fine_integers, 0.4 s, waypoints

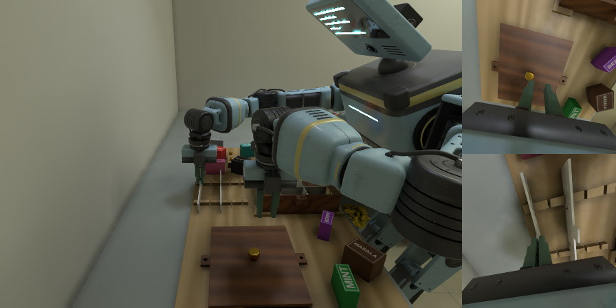R 625 -87 61, 1 1 -100, -100 0 -1, 3. L 451 218 142, 0 -1 -100, -100 0 0, 21. Base. Camera 559 754 511, -4 -92 -39, -100 4 2
62450,-8688,6098,-22138,22176,4,288,45090,21814,14175,22182,-22221,115,2122,0,0,0

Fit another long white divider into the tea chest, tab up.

62401,-8689,7098,-22132,22173,-3,0,45092,21809,14173,22181,-22221,114,2122,-3,0,0
